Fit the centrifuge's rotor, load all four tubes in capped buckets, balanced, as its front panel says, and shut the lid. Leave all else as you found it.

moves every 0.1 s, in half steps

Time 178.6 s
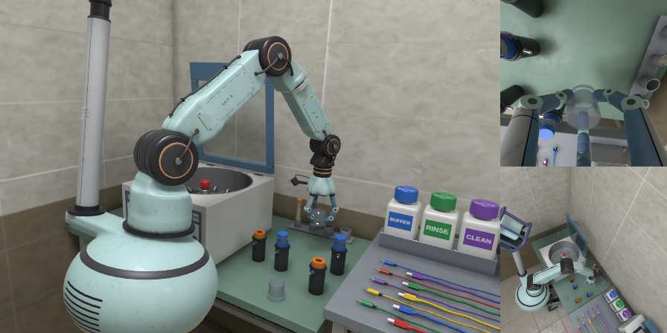C514 R556612526500600501579500561036t500474646i521513646m476513646e504488495

R547460402
R547478402
R544492410
R533502434
R520508459
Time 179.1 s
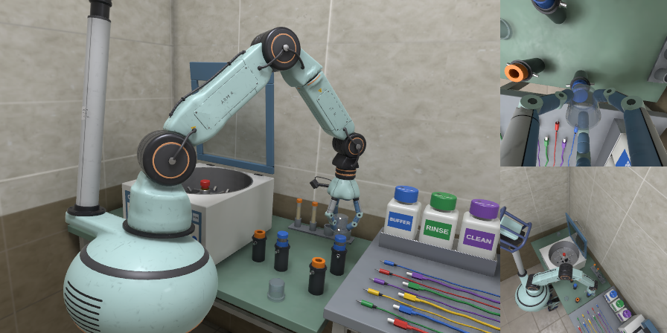C514 R567608504499600501580500561036t500474646i521513646m476513646e509484483

R508506480
R503502492499500498500
hold
hold
hold
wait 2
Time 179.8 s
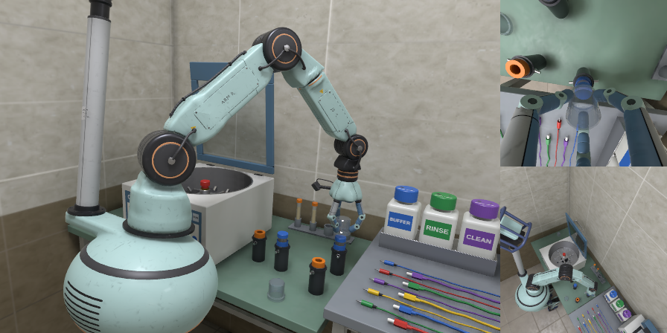C514 R568609502500600500579500561036t500474646i521513646m476513646e509484482

R498508501
R496518502
R497532504
R499540503
R500544500t500526487i469480479
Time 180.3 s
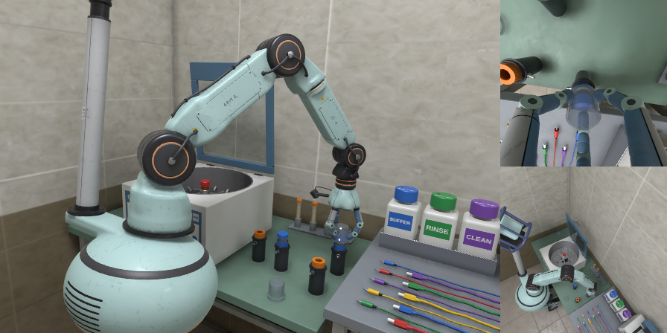C514 R568616502500600500579500561036t500474646i521513646m476513646e512488483

R500544500
R499536498
R500526500
R500520500
R500518500
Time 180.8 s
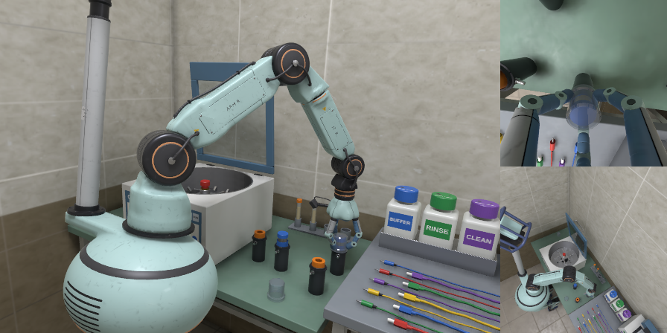C514 R568623502500600500579500561036t500474646i522513646m477513646e515493484

R500520500
R500520500501500502500i468481478
hold
hold
R500510500
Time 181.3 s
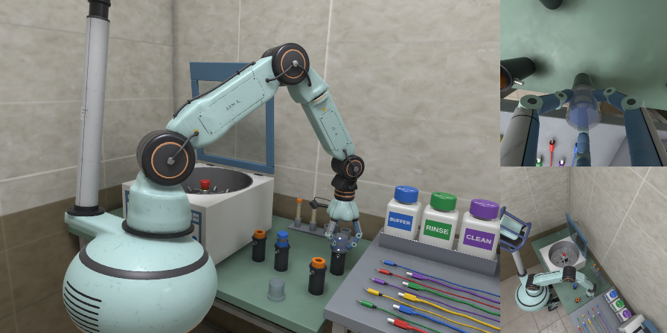C514 R568624502500600501579499561036t500474646i522512646m477513645e516493484

R500500500
R496486502500500500500
R490472507
R470456516
R449446529
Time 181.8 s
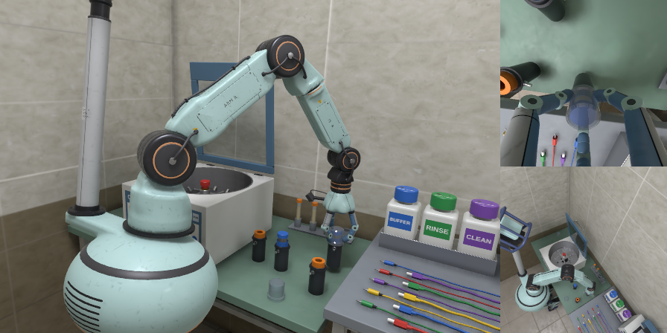C514 R565618504500600501579499561036t500474646i521513646m476513646e512488484

R432432539500502500500
R423424543500504500500
R418420546500506500500
R418420546498506501500
R416418547498506501500
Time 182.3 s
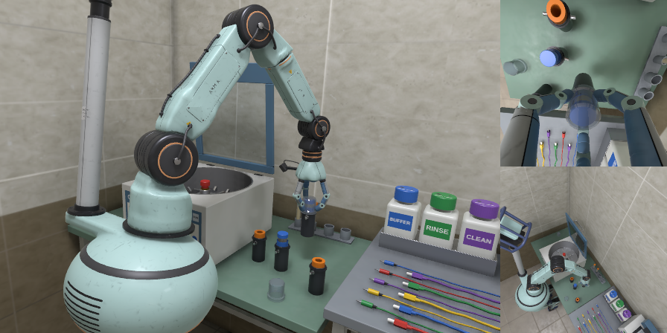C514 R544598516502600501582498558036t500474646i521513646m476513646e491472484

R416420547500508500500
R416420547500510500500
R418422546500510500500
R416424547500508500500
R415426549500508500500
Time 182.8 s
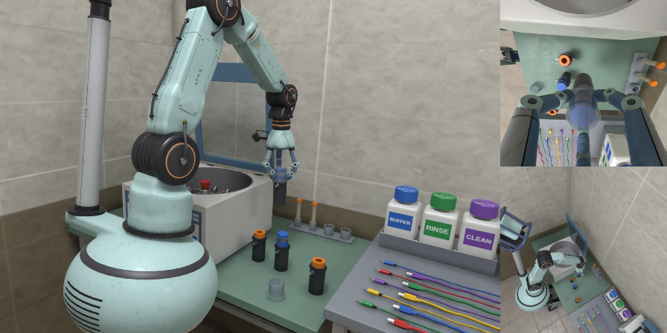C514 R519575529504600500586497550036t500474646i521513646m476513646e471461478

R411430551498508501500
R410436552498508501500
R404450555501508502500
R399470557501506502500
R399504557500506500500
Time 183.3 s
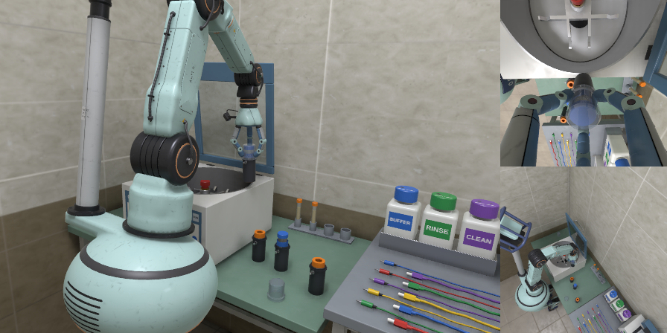C514 R495562542504600499589497545036t500474646i521513646m476513646e460457473

R404536555500506500500
R421564544
R439578534
R465568519
R486550509
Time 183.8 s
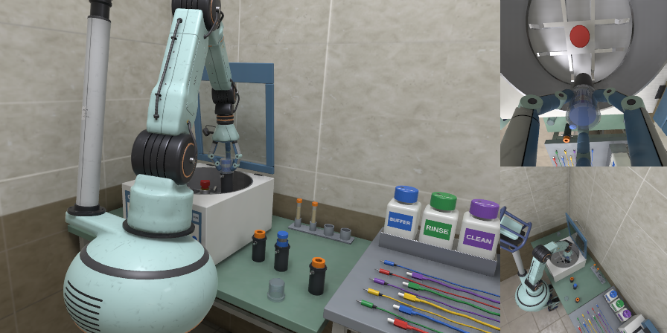C514 R476577552505600498591496542036t500474646i521513646m476513646e460461485

R496528502
R500510500
hold
hold
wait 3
R497506499
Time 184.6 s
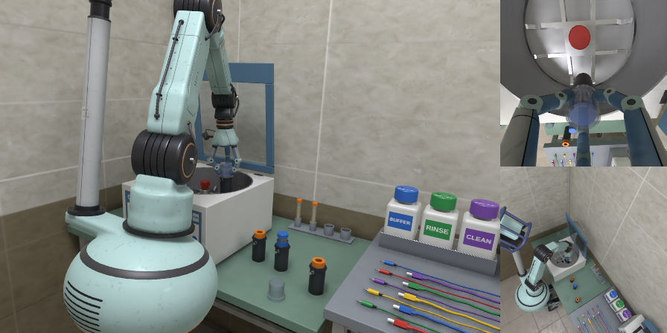C514 R476581552504600499591497542036t500474646i521513646m476513646e460462487

R497514499498500501500
R499534498
R500552500
R500564500501500502500
R500568500504500503500
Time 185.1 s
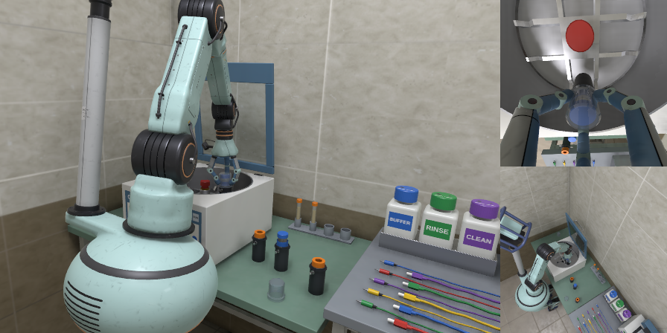C514 R475592552503600498591498542036t500474646i521513646m476513646e462466495

R502558499504500503500
R502542499502500504500
R502526499502500504500
R502514499
hold
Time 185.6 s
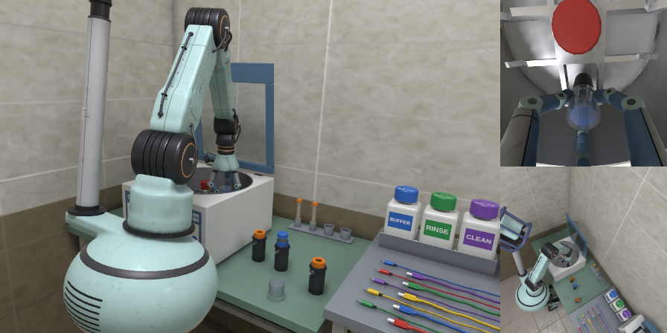C514 R476603552501600500591500542036t500474646i521513646m476513646e465470501

R499500498
hold
hold
R500500500500498500500t500520491i475484485m526486486
Rt500507498i491494497m509495497
Rt500499500i501500500m499501500
